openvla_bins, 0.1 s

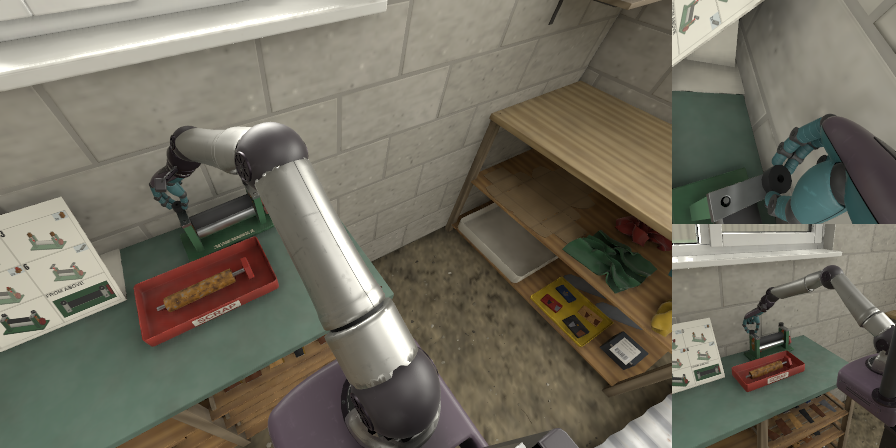R -432 -54 872, 0 63 77, -97 -18 15, 25, tips 14 26 124, 24 65 125, 6 65 125, -10 41 66, -21 39 60. Base. Camera 803, 0 -63 -78

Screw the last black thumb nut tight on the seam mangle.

128 128 128 128 151 155 16 130 142 120 127 121 125 128 121 125 128 128 127 128 128 127 128 128 128
